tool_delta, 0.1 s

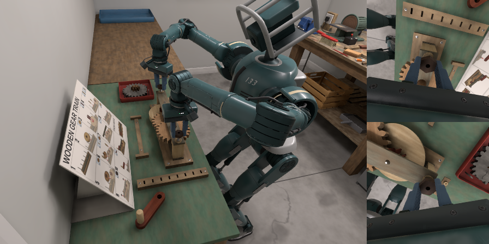R -83 554 944, 1 100 0, -82 1 58, 29. L 7 548 608, 0 100 -1, -97 0 -25, 29. Base. Camera 694, 3 63 77, 100 -4 0

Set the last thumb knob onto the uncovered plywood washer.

R500500500500500500489 L500500504500500500489 B500500500
